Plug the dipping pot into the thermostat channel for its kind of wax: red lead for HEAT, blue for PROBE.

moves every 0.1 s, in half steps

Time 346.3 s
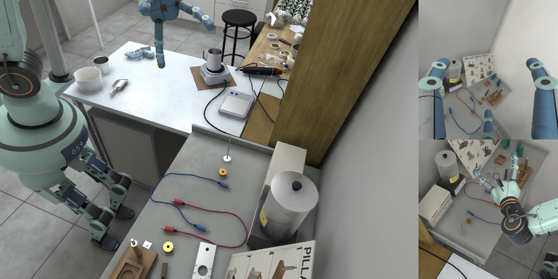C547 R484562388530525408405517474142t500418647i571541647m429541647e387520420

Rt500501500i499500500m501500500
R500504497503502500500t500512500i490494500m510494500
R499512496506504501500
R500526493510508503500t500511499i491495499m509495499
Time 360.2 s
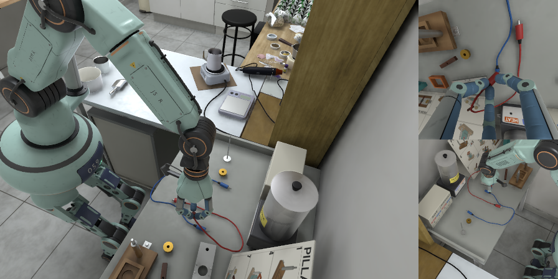C547 R498662334498597477587513548012t500493645i519512647m491508645e442541376

R515498503497530477500
R514500505499530478500
R514502505500528477500
R514502505500528477500
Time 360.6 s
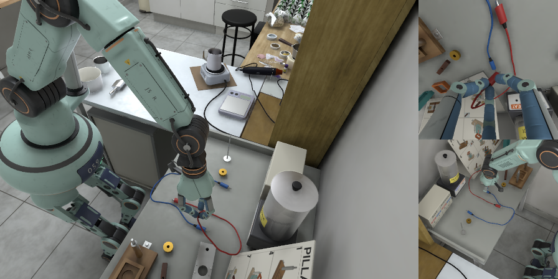C547 R501662335510596475596497527012t500493645i519512647m491508645e440539377

R514502505503530478500
R514502505504530479500
R515502503504528479500
R514504505506528478500
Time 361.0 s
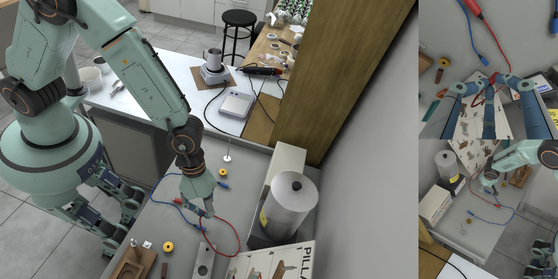C547 R505662336520595475598481504012t500493645i519512647m491508645e440539377

R512506503507530477500
R514504502507528477500
R514506505509528478500
R514506505510528480500
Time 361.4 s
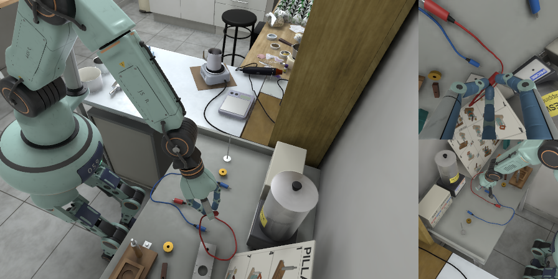C547 R508663337530592475592465481012t500493645i519512647m491508645e439538377

R512506503510528480500
R512506503511528479500
R512506503513528477500
R512506503514528479500
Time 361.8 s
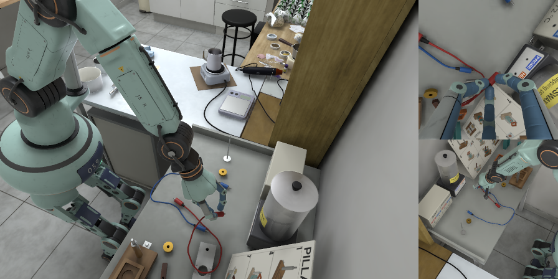C547 R511664338538589476581455461012t500493645i519512647m491508645e440539376

R512508503514526479500
R511508501514526479500
R511508501515526481500
R510508503518526481500
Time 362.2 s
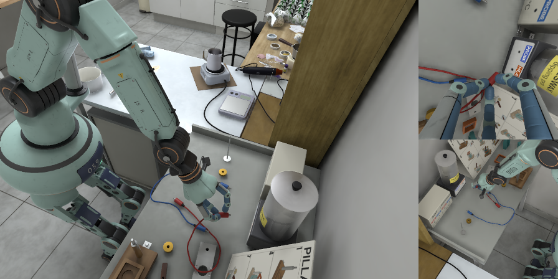C547 R514666338547585477563450441012t500493645i519512647m491508645e441540375

R510508503518526481500
R510506500518526481500
R510506500518526481500
R510508500520526480500
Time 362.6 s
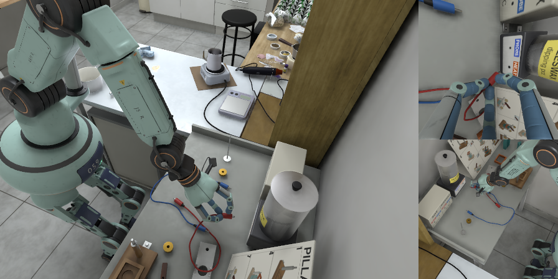C547 R517667338555581479539453421012t500493645i519512647m491508645e442542374

R509508498521524481500
R509508498521524481500
R509508498519524483500
R508506497521522484500
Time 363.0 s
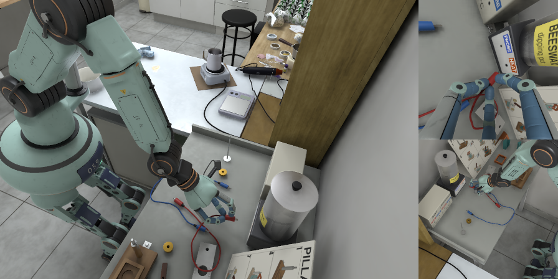C547 R519669338562576480520461410012t500493645i519512647m491508645e444545371

R506504498519518485500
R504504499511514489500
R504504499507508492500
R502502499503504498500
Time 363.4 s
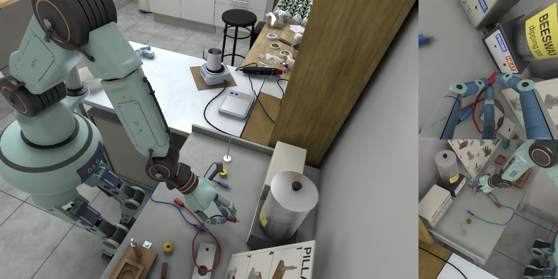C547 R520670338566573482507470405012t500493645i519512647m491508645e445546370

hold
R500498500500500500500
hold
R500500500
R502502499
R510506497499500496500
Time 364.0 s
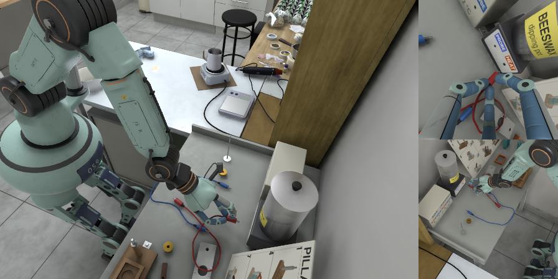C547 R520670338566573481506470405012t500493645i519512647m491508645e445546370

R520512493497502492500
R524514492496502491500
R522514493496500491500
R514508495498500494500
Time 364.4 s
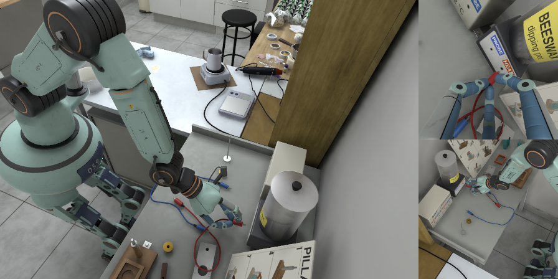C547 R525672336570568479504467406012t500493645i519512647m491508645e449551368

hold
R500498500
hold
R502500499499500498500
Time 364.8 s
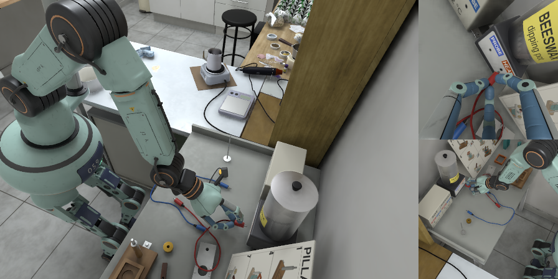C547 R525673336571567479503467406012t500493645i519512647m491508645e450552368

R504500499499502496500
R509502498498506494500
R510502497
R510500497
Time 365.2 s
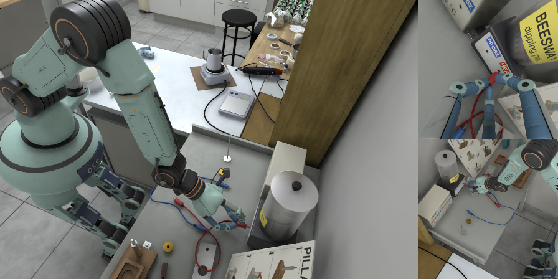C547 R527673335572565476500466406012t500493645i519512647m491508645e451553368

R510500497
R510500497
R512498496
R514498495
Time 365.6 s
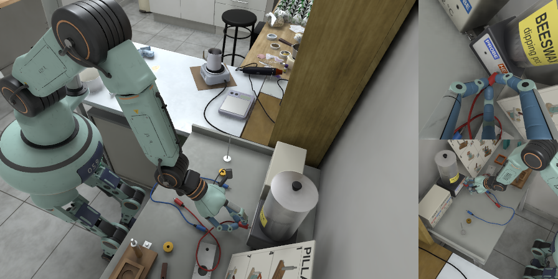C547 R529673335572565476500466406012t500492646i519512647m491507645e451553368

R515498493
R517498492
hold
R502500499t500506498m508496496
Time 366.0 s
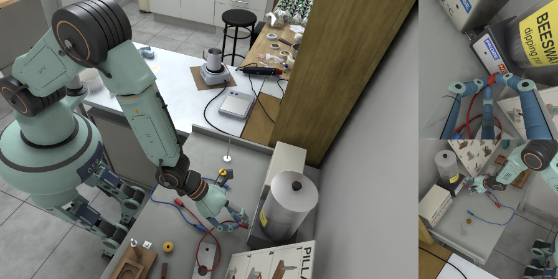C547 R529673335572566477500466406013t500491646i519512647m490505645e451554368

Rt500505498m508495496
R504500499500500500500
hold
hold
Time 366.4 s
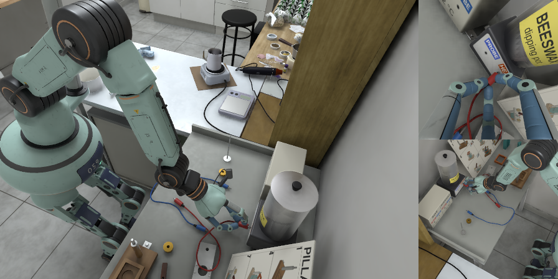C547 R529673335572566477500466406013t500491646i519512647m491506645e451553368

hold
R506498495493496488500
R508498491487494477500
R511498489485492474500
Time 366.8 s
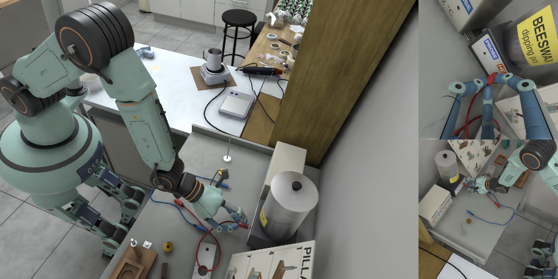C547 R529673334579557475499461408014t500490647i519512647m490504645e452556367

R516498488485492477500m509496496
R517496489491496484500m509496496
hold
R518496491498500494500
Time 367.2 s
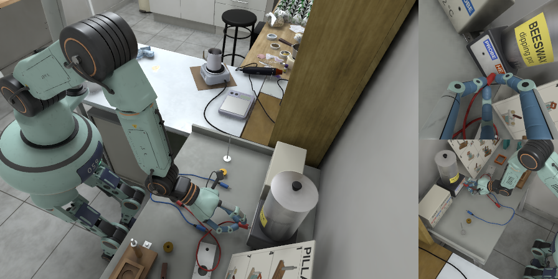C547 R529673334583550475499457410014t500489647i519512647m489503645e454559364

R518496491
hold
hold
R521494489
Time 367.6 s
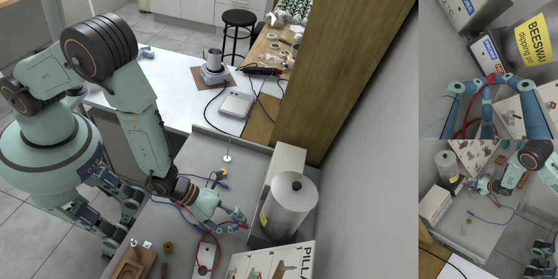C547 R528673334584549475499456410014t500489647i519512647m489503645e454560364

R523494487
R527492487
R529492485
hold
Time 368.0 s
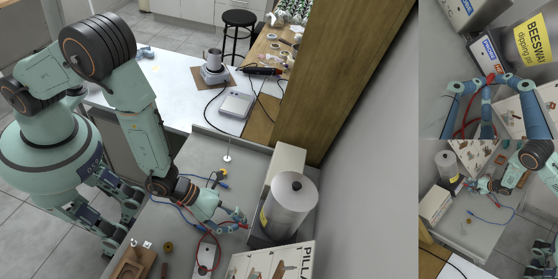C547 R529672334583549476499457410015t500488647i519512647m488502645e454559364

hold
hold
R531494484
R532494483
hold
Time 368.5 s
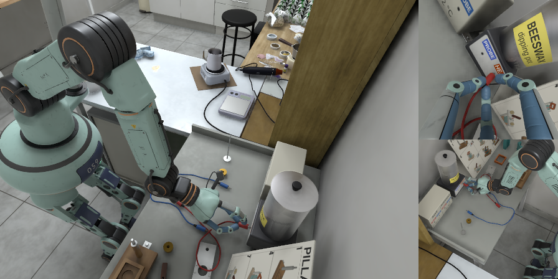C547 R529672333583550476500457410016t500487647i519512647m488501645e454559364

R532494483
hold
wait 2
R534492482
R535492480
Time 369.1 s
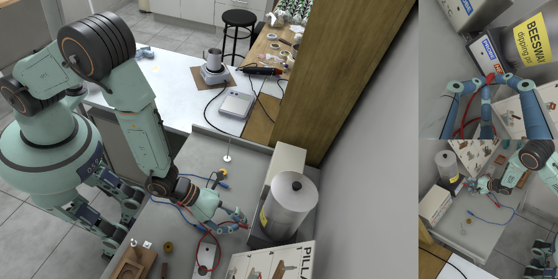C547 R529672333583550476500457410016t500487647i519512647m488501645e454559364

R535492480
hold
hold
R529494485
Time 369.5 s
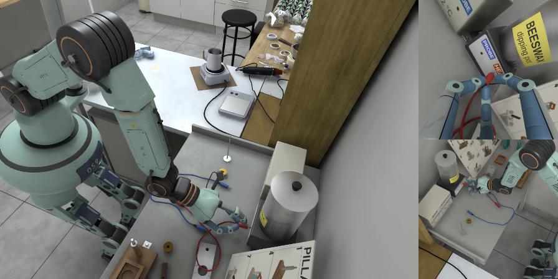C547 R529672333583550476500457410016t500486647i519512647m488501645e453559364

R521494489t500507498
R517498492
R511500494
R511498494
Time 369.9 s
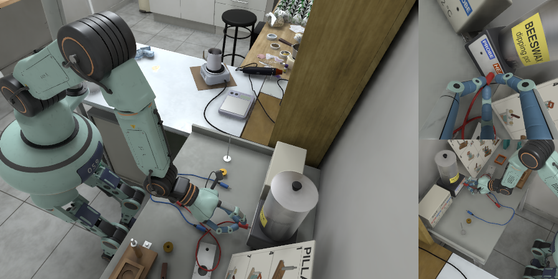C547 R528672333584549476499456410015t500488647i519512647m489503645e454559364

R512498496
R512498496
hold
hold
